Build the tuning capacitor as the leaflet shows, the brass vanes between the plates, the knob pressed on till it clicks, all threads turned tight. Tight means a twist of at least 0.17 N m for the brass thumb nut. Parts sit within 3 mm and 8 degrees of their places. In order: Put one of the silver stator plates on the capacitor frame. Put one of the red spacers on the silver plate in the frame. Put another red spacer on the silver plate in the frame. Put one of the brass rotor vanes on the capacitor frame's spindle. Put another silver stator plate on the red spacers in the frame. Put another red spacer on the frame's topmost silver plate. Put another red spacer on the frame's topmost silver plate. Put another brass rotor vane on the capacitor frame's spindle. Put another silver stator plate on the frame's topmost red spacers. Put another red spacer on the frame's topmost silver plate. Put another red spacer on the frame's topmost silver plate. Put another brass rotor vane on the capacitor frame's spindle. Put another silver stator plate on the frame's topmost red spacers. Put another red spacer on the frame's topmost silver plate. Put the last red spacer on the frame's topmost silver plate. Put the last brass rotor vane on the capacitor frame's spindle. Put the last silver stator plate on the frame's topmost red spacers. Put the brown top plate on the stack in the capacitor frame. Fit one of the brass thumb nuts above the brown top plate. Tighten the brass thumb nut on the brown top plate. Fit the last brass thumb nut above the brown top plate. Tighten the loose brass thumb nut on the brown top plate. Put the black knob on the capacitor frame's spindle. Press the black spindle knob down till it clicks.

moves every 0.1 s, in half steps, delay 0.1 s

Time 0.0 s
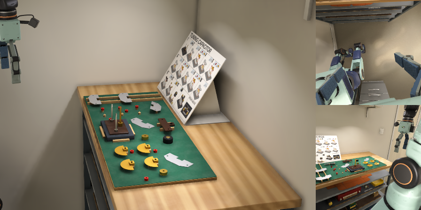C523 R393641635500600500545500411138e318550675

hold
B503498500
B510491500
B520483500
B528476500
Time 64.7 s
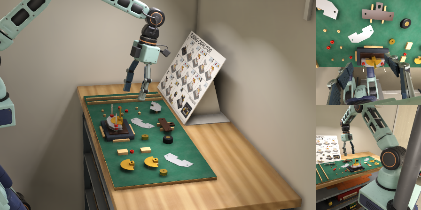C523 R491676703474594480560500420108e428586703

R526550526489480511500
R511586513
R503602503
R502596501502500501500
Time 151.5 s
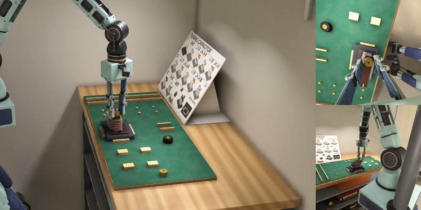C523 R473684676500600500439500421033e404562691

R500500500500396500500
R500500500500396500500
R502500501500396500500
R500500500500396500500
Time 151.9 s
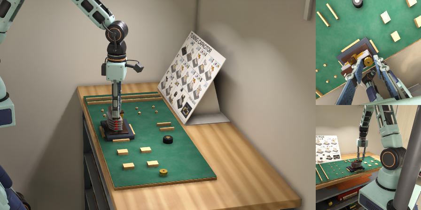C523 R473684676500600499513499401033e404561686

R500500500501394502500e500498484
R500500500501394502500
R500500500500394500500
R500500500500396500500
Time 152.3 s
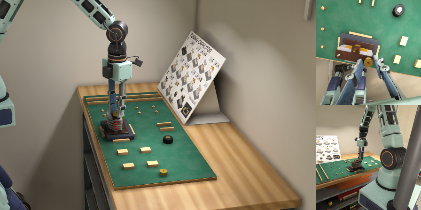C523 R473684676500600500579500439033e404560681

R498500499500394500500
R500500500502394501500
R500498500502396501500
R500500500500396500500
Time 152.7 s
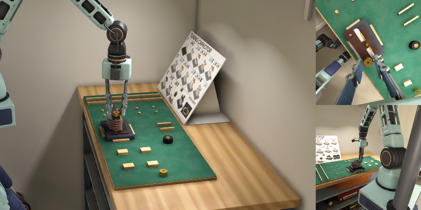C523 R473684676500600500599500513033e404560676

R500500500500394500500
R500500500500394500500
R500500500500394500500
R500500500502396501500
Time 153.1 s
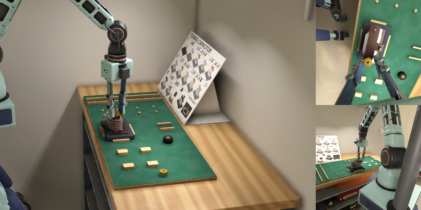C523 R473684676500600499560501580033e404560672

R500500500502420501500
R500500500500460500500
hold
hold
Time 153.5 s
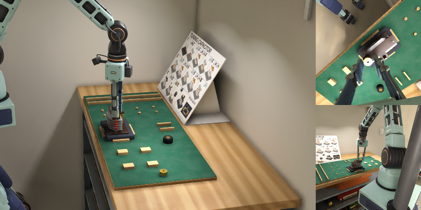C523 R473684676500600499517501599033e404561669

R500500500500500500485
hold
hold
hold
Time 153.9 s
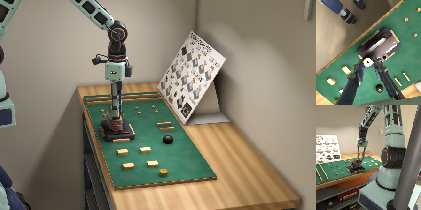C523 R473684676500600499517501599023e404561669

hold
R501500502500500500494
R501500502500524500500
R501500502500568500500
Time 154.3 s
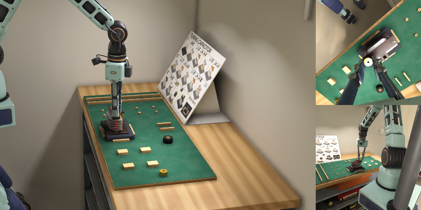C523 R473684676500600499519501598023e404561670

R501500502500598500500
R501500502501608498500
R501500502501608498500
R501500502500608500500
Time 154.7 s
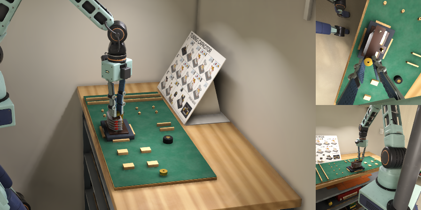C523 R473684676500600500578500562023e404560674

R501500502500610500500
R501500502498610499500e500500531
R501500502498610499500
R501500502500610500500
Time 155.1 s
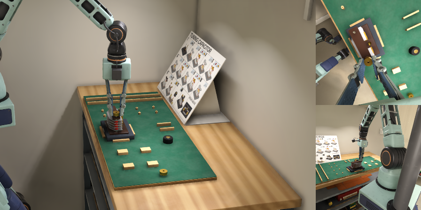C523 R473684676500600499599500487023e404560679

R501500502500610500500
R501500502498610499500
R501500502498608499500
R502500501501608498500
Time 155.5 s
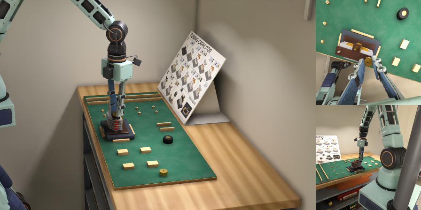C523 R473684676499600499559500419023e404561684

R502500501499610498500
R502500501498610499500
R502500501498608499500
R502500501498608499500
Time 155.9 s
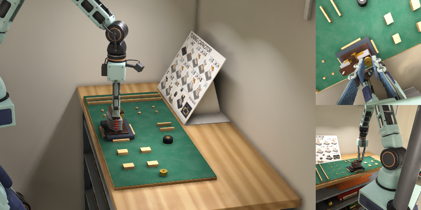C523 R473684676499600500482500402023e404561689

R502500501498608499500
R502500501498608499500e501508535
R502500501498610499500
R502500501498608499500
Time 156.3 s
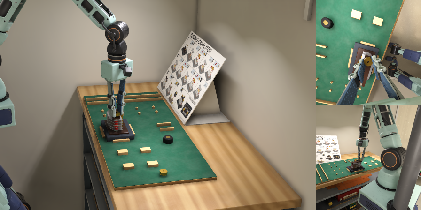C523 R473684676499600500416500445023e405563696

R502500501498608499500
R502500499498608499500
R502500499498610499500
R502500499498610499500
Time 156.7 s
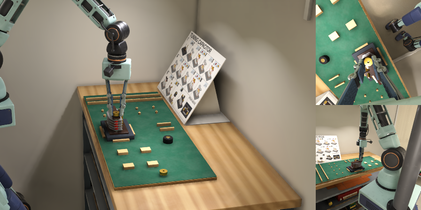C523 R473684676500600500402500522023e405565702

R502500501498610499500
R502500501498606499500e504522547
R500500500498608499500
R500500500498608499500
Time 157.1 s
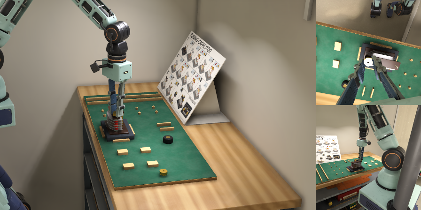C523 R473684676500600500449500586023e406570711

R501500498498608499500
R500498500498608499500
R502498501498586499500
R502498501498542499500
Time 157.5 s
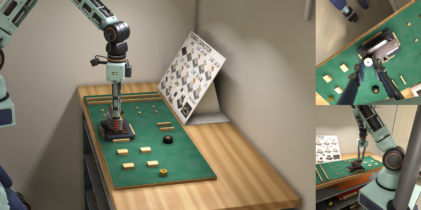C523 R473684676500600501524500597023e407575719

hold
hold
R502498501498498499510
hold
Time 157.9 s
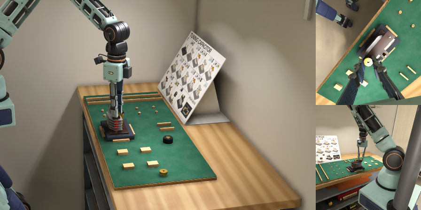C523 R473684676500600500535500594023e407575720

hold
hold
R499502498499492502500
R498502499499456502500
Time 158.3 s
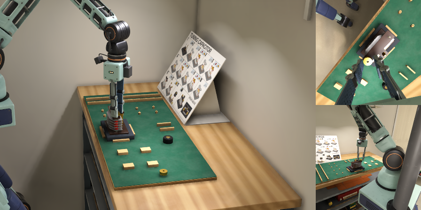C523 R473684676500600500534500594033e407575720

R500500500500416500500
R498500499502396501500
R500500500502392501500
R500500500500392500500
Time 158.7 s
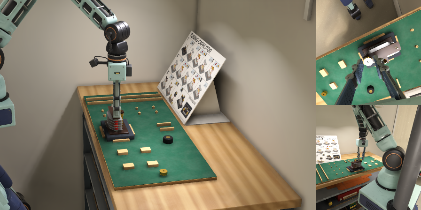C523 R473684676500600500473500596033e406570711

R500498500500392500500
R500498500500394500500
R500500500500392500500
R500500500500392500500
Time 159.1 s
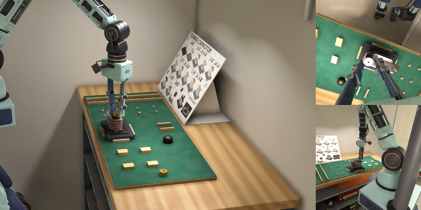C523 R473684676500600499412500547033e405565703

R500500500501392502500
R500500500501392502500
R500500500500392500500
R500500500500394500500
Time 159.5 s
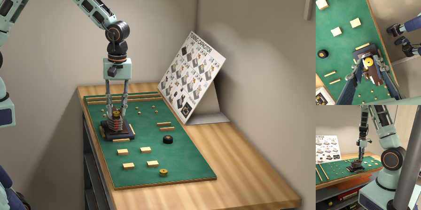C523 R473684676500600499405499468033e404563696

R500500500502394501500e500494477
R500500500502392501500
R499500502500394500500
R500500500500392500500
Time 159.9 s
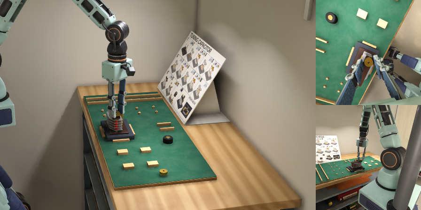C523 R473684676500600499465499406033e404561690

R500500500500392500500
R500500500500392500500
R499500502499392502500
R500500500501392502500
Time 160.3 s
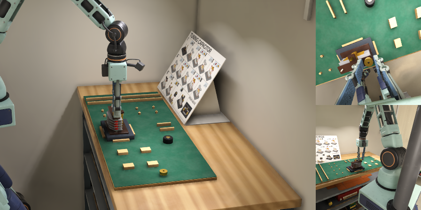C523 R473684676500600499535499406033e404561685

R500500500502392501500
R500500500500392500500
R500500500500394500500
R500500500500392500500
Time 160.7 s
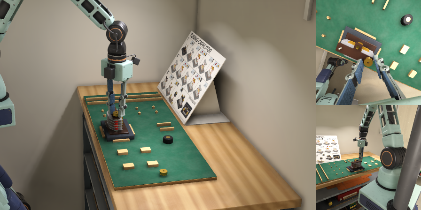C523 R473684676500600499592500460033e404560679

R500500500502392501500
R500498500502392501500
R500500500500392500500
R500500500500390500500
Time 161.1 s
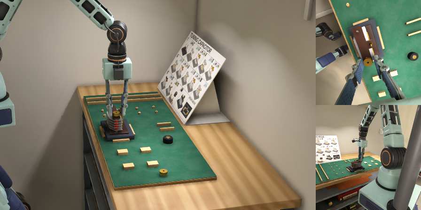C523 R473684676500600500592500538033e404560674

R500500500500392500500
R500500500500394500500e500502485
R498500499502398501500
R499500502502436501500
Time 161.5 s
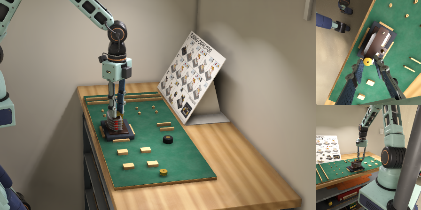C523 R473684676500600499537501593033e404560670

R500500500500476500500
hold
R500500500500502500485
hold
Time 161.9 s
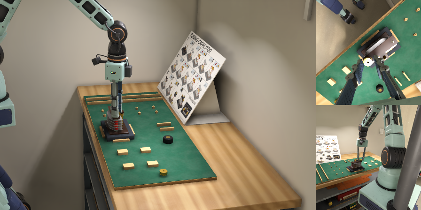C523 R473684676500600500518501598033e404560670

hold
hold
hold
hold
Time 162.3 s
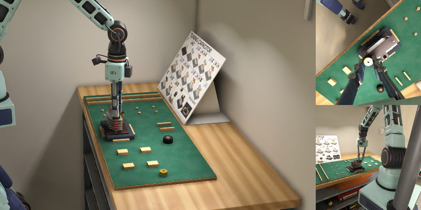C523 R473684676500600500519500598024e404561670

R499500502500506500493
R499500502500544500500
R499500502500586500500
R499500502500606500504
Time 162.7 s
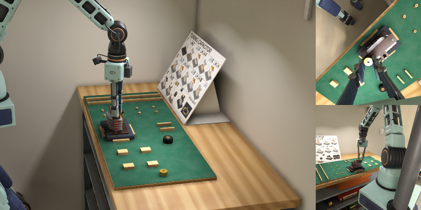C523 R473684676500600500540500592023e404560672

R499500502500606500500
R501500502498608499500
R501500502498610499500
R501500502500608500500
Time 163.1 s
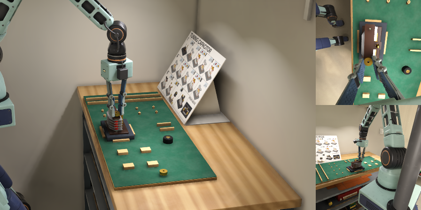C523 R473684676500600499594500535024e404560676

R501500502500608500500
R501500502500610500500
R502500501500610500500
R502500501498608499500
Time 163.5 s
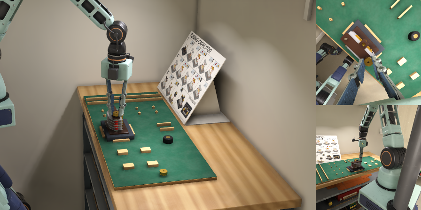C523 R473684676500600500590500456023e404560681

R502500501498608499500
R500500500498608499500
R500500500499608498500
R500500500499608498504
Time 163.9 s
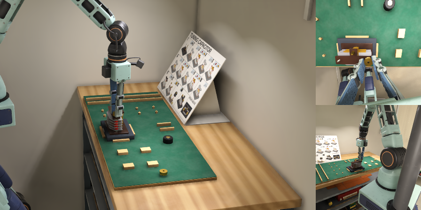C523 R473684676499600500531500405023e404561686

R500500500498608499500e501504534
R500500500500608500500
R500500500498608499500
R500500500498606499500
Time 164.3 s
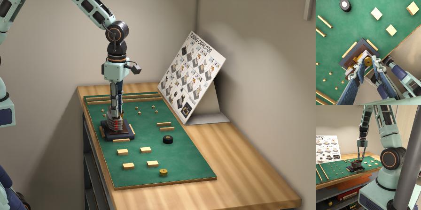C523 R473684676500600500452500412023e404562692

R502500501498606499500
R502500501498608499500
R502500501498610499500
R502500501498608499500
